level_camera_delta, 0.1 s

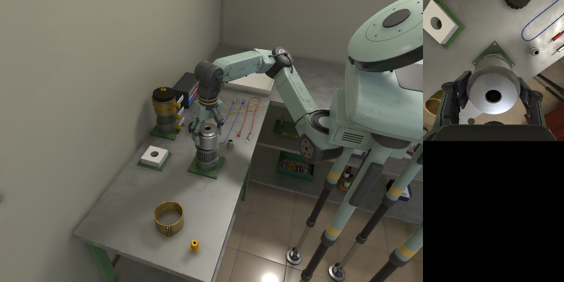R 2 663 781, 0 100 0, 87 0 49, 84. Base. Camera 822, 2 66 75, 100 -3 0

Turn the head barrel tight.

R500500500500560500490 B500500500
